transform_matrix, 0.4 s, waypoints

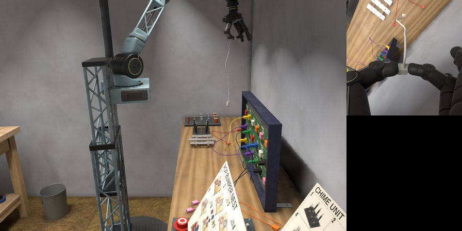R 755 291 707, 5 -10 -99, 90 44 0, 14, tips 0 -22 157, 30 95 176, 0 16 160, -30 95 176. Base. Camera 187 -1568 753, 7 96 -28, 100 -9 -5
matrix: -0.442 0.896 0.049 0.755 0.891 0.445 -0.095 0.291 -0.107 0.001 -0.994 0.707; gripper: 0.014; thumb: 0.000 -0.022 0.157; index: 0.030 0.095 0.176; middle: 0.000 0.016 0.160; ring: -0.030 0.095 0.176
base: 0.000 0.000 0.000

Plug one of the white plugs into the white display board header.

matrix: -0.442 0.896 0.048 0.756 0.891 0.445 -0.095 0.291 -0.107 0.001 -0.994 0.707; gripper: 0.000; thumb: 0.000 -0.012 0.153; middle: 0.000 0.000 0.152; ring: -0.030 0.096 0.176
